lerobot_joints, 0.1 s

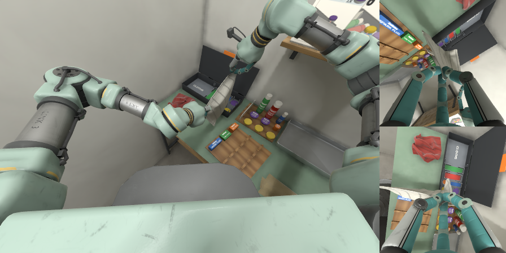R joints 91 45 -76 97 111 -99 146, 602 -221 1160, 38 18 -91, 44 -90 1, 0, tips 0 -5 148, 6 3 148, -9 7 148. L joints 85 17 -105 130 45 -87 17, 459 -87 1061, 63 -52 -58, 69 71 11, 0, tips 0 6 148, 7 -6 148, -7 -6 148. Torso joints 469. Base. Head -3 56. Camera 98 -6 1492, 55 -3 -83, -5 -100 0
{"right_j1.pos": 90.9, "right_j2.pos": 45.3, "right_j3.pos": -75.8, "right_j4.pos": 97.1, "right_j5.pos": 111.4, "right_j6.pos": -98.7, "right_j7.pos": 145.5, "right_grip.pos": 0, "right_thumb_x.pos": 0.0, "right_thumb_y.pos": -4.9, "right_thumb_z.pos": 148.3, "right_index_x.pos": 6.0, "right_index_y.pos": 3.2, "right_index_z.pos": 148.1, "right_middle_x.pos": -8.8, "right_middle_y.pos": 7.5, "right_middle_z.pos": 148.4, "left_j1.pos": 84.8, "left_j2.pos": 17.2, "left_j3.pos": -105.2, "left_j4.pos": 130.5, "left_j5.pos": 44.7, "left_j6.pos": -86.6, "left_j7.pos": 16.8, "left_grip.pos": 0, "left_thumb_x.pos": 0.0, "left_thumb_y.pos": 6.0, "left_thumb_z.pos": 147.9, "left_index_x.pos": 7.4, "left_index_y.pos": -6.1, "left_index_z.pos": 148.3, "left_middle_x.pos": -7.1, "left_middle_y.pos": -5.7, "left_middle_z.pos": 148.4, "t1.pos": 468.7, "forward.pos": 0.0, "left.pos": 0.0, "turn_left.pos": 0.0, "pan.pos": -3.1, "tilt.pos": 56.1}

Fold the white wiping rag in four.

{"right_j1.pos": 87.7, "right_j2.pos": 47.1, "right_j3.pos": -76.0, "right_j4.pos": 101.2, "right_j5.pos": 108.7, "right_j6.pos": -95.7, "right_j7.pos": 147.6, "right_grip.pos": 32, "right_thumb_x.pos": 0.0, "right_thumb_y.pos": 26.3, "right_thumb_z.pos": 125.7, "right_index_x.pos": -28.9, "right_index_y.pos": -16.6, "right_index_z.pos": 115.3, "right_middle_x.pos": 27.5, "right_middle_y.pos": -16.0, "right_middle_z.pos": 115.6, "left_j1.pos": 91.5, "left_j2.pos": 15.5, "left_j3.pos": -105.1, "left_j4.pos": 132.7, "left_j5.pos": 60.7, "left_j6.pos": -90.0, "left_j7.pos": 18.2, "left_grip.pos": 30, "left_thumb_x.pos": 0.0, "left_thumb_y.pos": -24.3, "left_thumb_z.pos": 126.5, "left_index_x.pos": -27.1, "left_index_y.pos": 15.8, "left_index_z.pos": 115.4, "left_middle_x.pos": 28.0, "left_middle_y.pos": 16.1, "left_middle_z.pos": 115.0, "t1.pos": 468.7, "forward.pos": 0.0, "left.pos": 0.0, "turn_left.pos": 0.0, "pan.pos": -3.0, "tilt.pos": 56.1}
